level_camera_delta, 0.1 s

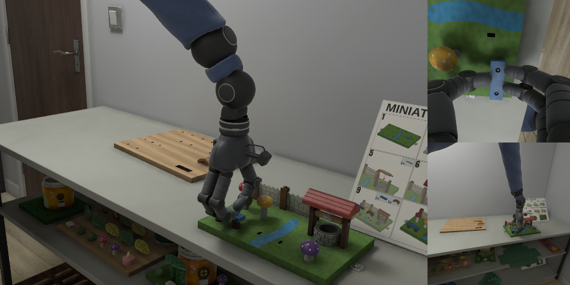R 46 428 868, 0 100 1, -67 1 -74, 16, tips 0 -22 160, 15 17 161, -15 17 161. Base. Camera 475, 1 30 95, 100 -2 0

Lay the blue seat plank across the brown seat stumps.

R500500501500500500504t500497500i500503500m500503500 B500500500
